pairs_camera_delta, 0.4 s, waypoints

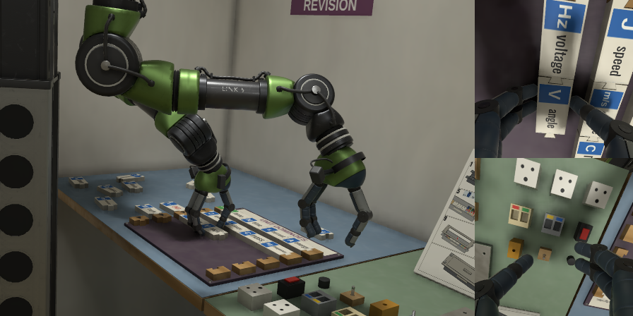R 166 130 1010, -8 98 20, -82 -18 54, 52, tips 0 -35 146, 12 34 147, -12 34 147. L -65 161 1361, -8 98 20, 81 -6 58, 38, tips 0 28 146, 12 -28 147, -12 -28 147. Base. Camera 449, 7 -98 -20

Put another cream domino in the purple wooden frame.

R: position x=+0 y=+0 z=+0 grip=+1 thumb thumb_x=+0 thumb_y=+0 thumb_z=+0 index index_x=+0 index_y=+0 index_z=+0 middle middle_x=+0 middle_y=+1 middle_z=+0 | L: position x=+1 y=-9 z=-2 rotation rx=+0.0 ry=+0.0 rz=-0.1 grip=+5 thumb thumb_x=+0 thumb_y=+2 thumb_z=+0 index index_x=+0 index_y=-3 index_z=+0 middle middle_x=+0 middle_y=-3 middle_z=+1 | base forward=+0 left=+0 turn_left=+0.0
